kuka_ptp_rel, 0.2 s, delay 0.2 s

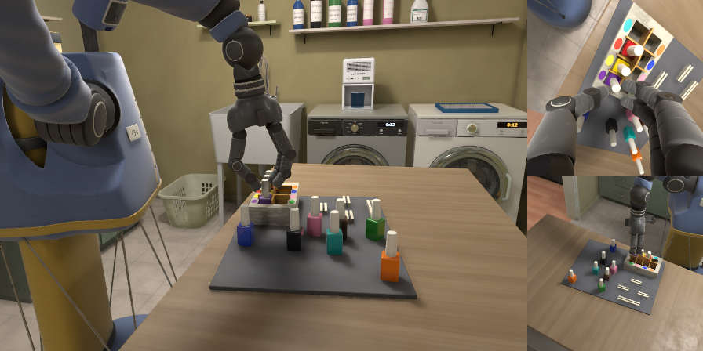R joints -10 124 24 137 -65 25 139, 521 -390 103, 13 4 -99, 95 28 14, 21, tips 0 -22 177, 15 21 178, -15 21 178. Torso joints 488. Base. Camera 506 -1176 348, 1 96 -29, 100 -2 -3

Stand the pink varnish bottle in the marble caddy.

PTP_REL {A1 -0.19, A2 1.11, A3 -1.32, A4 -5.79, A5 -0.55, A6 3.35, A7 -17.30}
GRIP(21.7)
